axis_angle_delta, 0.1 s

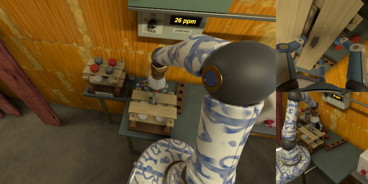R 410 208 974, -2 0 -100, 99 15 -2, 81, tips 0 -54 147, 39 23 146, -40 23 147. Base. Head 18 55. Camera 9 173 1556, 55 17 -82, 30 -95 0

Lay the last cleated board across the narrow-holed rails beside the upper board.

position: 0.1 0.0 0.2; rotation: -0.15 0.99 0.00 4.6; gripper: 8.4; thumb: 0.0 -0.1 0.0; index: 0.1 0.1 0.0; middle: -0.2 0.1 0.0
base: 0.0 0.0 0.0
